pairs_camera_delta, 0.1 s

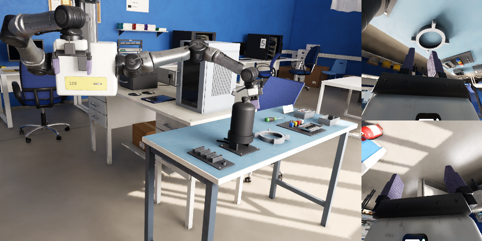R -371 -173 1017, -5 95 30, 99 0 17, 94. L 403 -78 1586, 23 95 22, 25 -28 93, 32. Base. Camera 575, 5 -95 -30

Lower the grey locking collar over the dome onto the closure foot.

R: position x=+0 y=+0 z=+0 | L: position x=+12 y=+38 z=+34 rotation rx=+0.0 ry=-4.6 rz=-4.3 | base forward=+0 left=+0 turn_left=+0.0
